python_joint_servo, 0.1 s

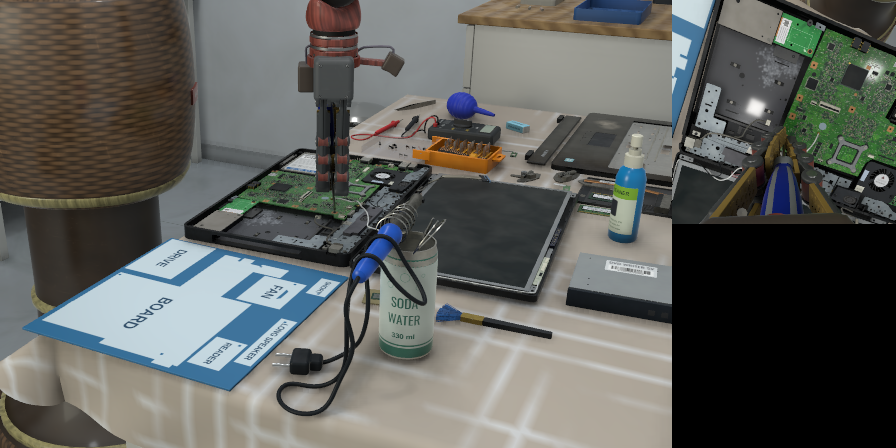R joints 40 30 40 88 0 23 140, 438 -344 63, -1 0 -100, 1 100 0, 11. Torso joints 265. Base. Camera 416 -1443 457, 2 92 -39, 100 -2 1
arm.servo_j([0.703, 0.517, 0.701, 1.531, 0.001, 0.395, 2.447])
arm.gripper.move(0.011)
torso.move(0.265)
base.move(0.000, 0.000, 0.000)

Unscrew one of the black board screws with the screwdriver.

arm.servo_j([0.704, 0.521, 0.702, 1.529, 0.004, 0.395, 2.468])
arm.gripper.move(0.001)
